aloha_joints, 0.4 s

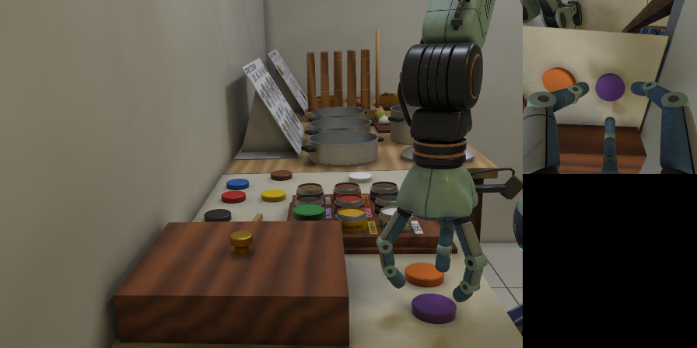R joints -58 29 104 -14 41 -3, 239 417 52, 0 0 -100, 34 94 0, 69, tips 0 -43 146, 37 22 146, -37 22 146. Torso joints 193. Base. Camera 299 1046 367, 23 -93 -27, -97 -23 -6
[-1.008, 0.514, 1.822, -0.242, 0.716, -0.044, 0.49, 0.000, -0.043, 0.146, 0.037, 0.022, 0.146, -0.037, 0.022, 0.146, 0.193, 0.000, 0.000, 0.000]

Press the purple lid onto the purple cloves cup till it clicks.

[-1.004, 0.519, 1.827, -0.240, 0.703, -0.048, 0.49, 0.000, -0.042, 0.146, 0.036, 0.021, 0.146, -0.037, 0.021, 0.146, 0.193, 0.000, 0.000, 0.000]
